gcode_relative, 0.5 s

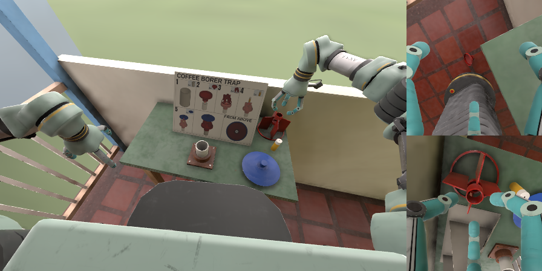R 622 -323 963, 0 0 -100, -92 39 0, 51, tips 0 -34 147, 29 17 146, -29 16 146. L 331 403 966, 17 27 -95, 98 -9 16, 133, tips 0 75 146, 65 -37 147, -65 -37 147. Base. Camera 100 7 1398, 61 5 -79, 8 -100 0

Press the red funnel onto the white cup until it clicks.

T1 G91 G1 X0.0 Y0.0 Z0.0 A0.0 B0.0 C0.0 S51.8
T2 G91 G1 X-35.5 Y112.9 Z-4.5 A5.1 B-4.4 C2.0 S133.5
